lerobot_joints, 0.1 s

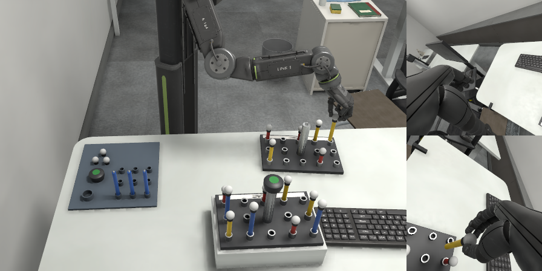R joints 30 24 -27 85 22 -73 20, 595 -212 194, -8 -2 -100, 100 5 -8, 14, tips 12 25 104, 21 50 105, 5 52 105, -9 36 47, -18 35 42. L joints 125 3 -99 71 90 -81 67, 565 -67 613, 0 0 -100, -100 0 0, 81, tips 13 10 103, 18 -89 104, 3 -90 105, -11 -90 102, -24 -88 86. Torso joints 861. Base. Camera 677 -1301 957, -35 68 -64, 89 46 1
{"right_j1.pos": 30.4, "right_j2.pos": 23.9, "right_j3.pos": -27.1, "right_j4.pos": 84.9, "right_j5.pos": 21.8, "right_j6.pos": -72.5, "right_j7.pos": 19.9, "right_grip.pos": 17, "right_thumb_x.pos": 12.0, "right_thumb_y.pos": 24.6, "right_thumb_z.pos": 104.0, "right_index_x.pos": 20.7, "right_index_y.pos": 50.2, "right_index_z.pos": 105.3, "right_middle_x.pos": 5.4, "right_middle_y.pos": 52.3, "right_middle_z.pos": 104.9, "right_ring_x.pos": -8.9, "right_ring_y.pos": 35.9, "right_ring_z.pos": 47.2, "right_little_x.pos": -18.4, "right_little_y.pos": 35.4, "right_little_z.pos": 42.5, "left_j1.pos": 124.5, "left_j2.pos": 3.5, "left_j3.pos": -98.5, "left_j4.pos": 70.6, "left_j5.pos": 90.4, "left_j6.pos": -81.1, "left_j7.pos": 67.3, "left_grip.pos": 100, "left_thumb_x.pos": 12.6, "left_thumb_y.pos": 10.3, "left_thumb_z.pos": 103.3, "left_index_x.pos": 17.8, "left_index_y.pos": -89.1, "left_index_z.pos": 104.2, "left_middle_x.pos": 3.3, "left_middle_y.pos": -89.5, "left_middle_z.pos": 105.2, "left_ring_x.pos": -10.6, "left_ring_y.pos": -90.1, "left_ring_z.pos": 102.1, "left_little_x.pos": -23.6, "left_little_y.pos": -87.9, "left_little_z.pos": 85.7, "t1.pos": 861.5, "forward.pos": 0.0, "left.pos": 0.0, "turn_left.pos": 0.0}

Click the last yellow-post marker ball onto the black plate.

{"right_j1.pos": 33.3, "right_j2.pos": 17.7, "right_j3.pos": -30.5, "right_j4.pos": 72.0, "right_j5.pos": 19.2, "right_j6.pos": -63.6, "right_j7.pos": 17.9, "right_grip.pos": 0, "right_thumb_x.pos": 13.5, "right_thumb_y.pos": 38.6, "right_thumb_z.pos": 99.3, "right_index_x.pos": 19.3, "right_index_y.pos": 44.3, "right_index_z.pos": 103.2, "right_middle_x.pos": 5.1, "right_middle_y.pos": 45.7, "right_middle_z.pos": 102.1, "right_ring_x.pos": -8.6, "right_ring_y.pos": 35.7, "right_ring_z.pos": 47.1, "right_little_x.pos": -18.1, "right_little_y.pos": 35.5, "right_little_z.pos": 42.4, "left_j1.pos": 124.5, "left_j2.pos": 3.5, "left_j3.pos": -98.5, "left_j4.pos": 70.7, "left_j5.pos": 90.4, "left_j6.pos": -81.1, "left_j7.pos": 67.3, "left_grip.pos": 100, "left_thumb_x.pos": 12.6, "left_thumb_y.pos": 10.3, "left_thumb_z.pos": 103.3, "left_index_x.pos": 17.8, "left_index_y.pos": -89.1, "left_index_z.pos": 104.2, "left_middle_x.pos": 3.3, "left_middle_y.pos": -89.5, "left_middle_z.pos": 105.2, "left_ring_x.pos": -10.6, "left_ring_y.pos": -90.1, "left_ring_z.pos": 102.1, "left_little_x.pos": -23.6, "left_little_y.pos": -87.9, "left_little_z.pos": 85.7, "t1.pos": 861.5, "forward.pos": 0.0, "left.pos": 0.1, "turn_left.pos": 0.0}
